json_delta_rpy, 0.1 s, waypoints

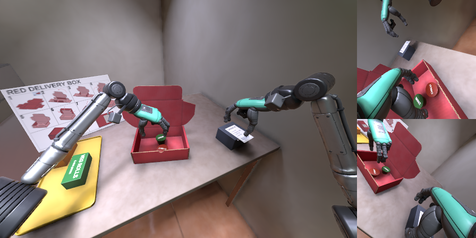R 468 -300 1021, 8 4 -100, 94 34 9, 70, tips 15 4 124, 24 89 125, 6 89 125, -10 41 66, -21 39 60. L 549 8 951, 14 -1 -99, 4 100 0, 71, tips 14 -4 124, 24 -90 125, 7 -90 125, -10 -41 66, -22 -39 60. Base. Head -10 26. Camera 160 -18 1286, 81 -16 -57, -18 -98 3

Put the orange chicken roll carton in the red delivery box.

{"right": {"position": {"x": -0.1, "y": 1.4, "z": 0.5}, "rotation": {"roll": 0.0, "pitch": 0.1, "yaw": 0.1}, "grip": 0.72, "thumb": {"thumb_x": 0.1, "thumb_y": 0.4, "thumb_z": -0.2}, "index": {"index_x": -0.1, "index_y": -0.4, "index_z": -0.1}, "ring": {"ring_x": 0.0, "ring_y": 0.0, "ring_z": -0.3}, "little": {"little_x": 0.2, "little_y": 0.0, "little_z": 0.0}}, "left": {"position": {"x": 7.1, "y": 57.1, "z": -2.8}, "rotation": {"roll": -0.1, "pitch": 0.1, "yaw": -0.4}, "grip": 0.84, "thumb": {"thumb_x": 0.0, "thumb_y": 5.3, "thumb_z": -0.1}, "index": {"index_x": -0.1, "index_y": -5.3, "index_z": -0.1}, "middle": {"middle_x": 0.0, "middle_y": -5.5, "middle_z": -0.1}, "ring": {"ring_x": 0.0, "ring_y": -0.1, "ring_z": -0.4}, "little": {"little_x": 0.2, "little_y": 0.0, "little_z": 0.1}}, "base": {"forward": -0.1, "left": -0.5, "turn_left": 0.0}, "head": {"pan": 0.2, "tilt": 0.1}}
